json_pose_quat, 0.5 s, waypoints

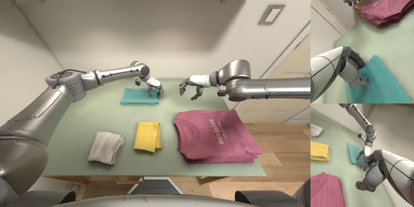R 547 -175 918, 10 14 -98, 56 81 18, 45, tips 14 20 134, 24 82 135, 6 82 135, -11 83 132. L 686 3 779, 1 5 -100, -2 100 5, 40, tips 14 -22 134, 25 -77 135, 6 -79 135, -11 -78 131. Base. Head 0 49. Camera 133 -1 1328, 66 0 -75, 0 -100 0
{"right": {"position": [0.547, -0.175, 0.918], "rotation": [0.028, 0.299, 0.950, 0.084], "gripper": 0.045, "thumb": [0.014, 0.020, 0.134], "index": [0.024, 0.082, 0.135], "middle": [0.006, 0.082, 0.135], "ring": [-0.011, 0.083, 0.132]}, "left": {"position": [0.686, 0.003, 0.779], "rotation": [0.003, -0.008, 1.000, 0.025], "gripper": 0.040, "thumb": [0.014, -0.022, 0.134], "index": [0.025, -0.077, 0.135], "middle": [0.006, -0.079, 0.135], "ring": [-0.011, -0.078, 0.131]}, "base": [0.000, 0.000, 0.000], "head": [0.000, 0.851]}

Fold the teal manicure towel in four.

{"right": {"rotation": [0.028, 0.299, 0.950, 0.083], "thumb": [0.013, 0.020, 0.134], "index": [0.025, 0.082, 0.135]}, "left": {"position": [0.685, 0.010, 0.777], "rotation": [0.002, -0.008, 1.000, 0.026], "gripper": 0.027, "thumb": [0.015, -0.028, 0.134], "index": [0.025, -0.069, 0.135], "middle": [0.006, -0.072, 0.135], "ring": [-0.011, -0.068, 0.131]}, "head": [-0.003, 0.851]}
